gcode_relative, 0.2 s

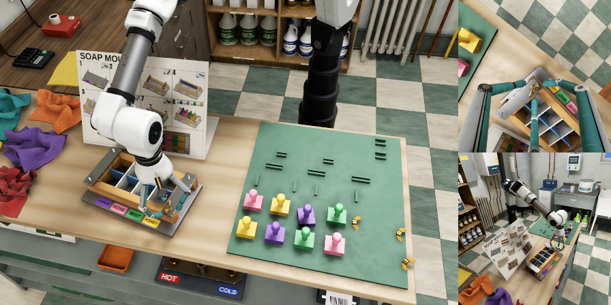R 100 -845 84, 0 0 -100, -79 -61 0, 44, tips 0 -28 200, 25 14 199, -25 14 199. Base. Camera 622 -1063 914, -49 42 -76, 70 71 -6

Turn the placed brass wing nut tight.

G91 G1 X0.5 Y-9.4 Z2.2 A0.0 B0.0 C0.0 S44.2
